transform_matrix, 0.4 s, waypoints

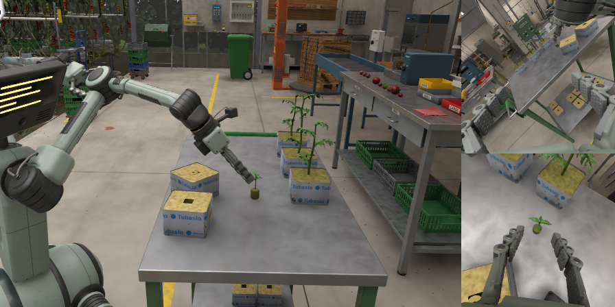R 501 -509 985, 57 -26 -78, -41 -91 0, 57. L 427 81 1128, 41 -88 -25, -87 -30 -38, 116. Camera -174 -1134 1390, 66 66 -36, 71 -70 2
right matrix: 0.714 -0.409 0.567 0.501 -0.319 -0.912 -0.256 -0.509 0.623 0.002 -0.782 0.985; gripper: 0.057
left matrix: -0.260 -0.875 0.408 0.427 -0.377 -0.297 -0.877 0.081 0.889 -0.382 -0.253 1.128; gripper: 0.116

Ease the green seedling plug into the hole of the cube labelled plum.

right matrix: 0.718 -0.409 0.563 0.525 -0.323 -0.913 -0.251 -0.521 0.617 -0.002 -0.787 0.950; gripper: 0.043
left matrix: -0.260 -0.875 0.408 0.428 -0.377 -0.297 -0.877 0.081 0.889 -0.382 -0.253 1.128
